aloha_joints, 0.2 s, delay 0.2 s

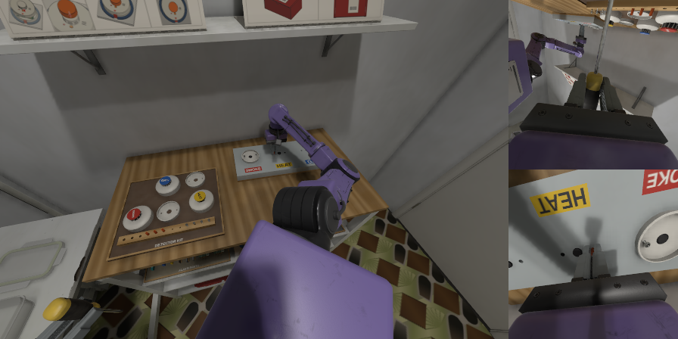R joints 144 124 53 91 -73 -126 70, 288 -669 63, 0 0 -100, 79 62 0, 7. L joints 79 74 76 122 14 -47 -103, 396 81 194, 0 -100 -6, 100 0 0, 29. Torso joints 803. Base. Head -62 49. Camera 86 -69 646, 30 -58 -76, -89 -46 0
[1.380, 1.284, 1.329, 2.126, 0.242, -0.825, -1.793, 0.30, 2.520, 2.166, 0.918, 1.587, -1.277, -2.193, 1.223, 0.07, 0.803, 0.000, 0.000, 0.000, -1.091, 0.856]

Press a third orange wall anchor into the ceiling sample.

[1.380, 1.283, 1.330, 2.126, 0.243, -0.825, -1.794, 0.00, 2.522, 2.167, 0.913, 1.583, -1.283, -2.186, 1.217, 0.13, 0.804, 0.000, 0.000, 0.000, -1.090, 0.856]
